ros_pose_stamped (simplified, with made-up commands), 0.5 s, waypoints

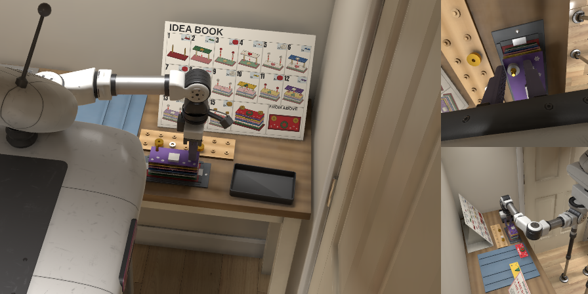R 656 -268 75, 0 0 -100, -100 0 0, 28. Base. Camera -738 -356 1434, 72 1 -69, 8 -99 7
pose: {position: {x: 0.6563, y: -0.2684, z: 0.0749}, orientation: {x: 0.707, y: -0.707, z: 0.000, w: 0.000}}
gripper: {position: 0.0280}
base: {forward: 0.0000, left: 0.0000, turn_left: 0.000}

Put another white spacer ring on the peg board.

pose: {position: {x: 0.6565, y: -0.2685, z: 0.0867}, orientation: {x: 0.703, y: -0.711, z: -0.001, w: -0.001}}
gripper: {position: 0.0110}
base: {forward: 0.0003, left: -0.0005, turn_left: 0.000}
